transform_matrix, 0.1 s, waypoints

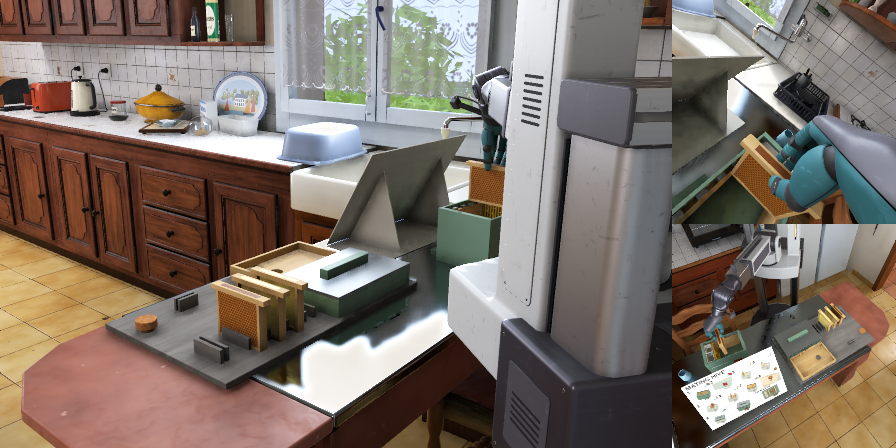R 724 -136 238, 9 5 -99, 69 -72 3, 13, tips 15 33 122, 21 63 123, 5 60 123, -12 56 120, -28 58 108. Base. Camera -692 563 550, 93 -21 -29, -22 -98 0
matrix: 0.714 0.694 0.091 0.724 0.694 -0.719 0.046 -0.136 0.098 0.030 -0.995 0.238; gripper: 0.013; thumb: 0.015 0.033 0.122; index: 0.021 0.063 0.123; middle: 0.005 0.060 0.123; ring: -0.012 0.056 0.120; little: -0.028 0.058 0.108
base: 0.000 0.000 0.000

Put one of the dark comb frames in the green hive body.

matrix: 0.714 0.694 0.091 0.724 0.694 -0.719 0.047 -0.136 0.098 0.030 -0.995 0.233; gripper: 0.000; thumb: 0.015 0.052 0.114; index: 0.020 0.052 0.120; middle: 0.005 0.053 0.120; ring: -0.013 0.054 0.118; little: -0.027 0.059 0.108
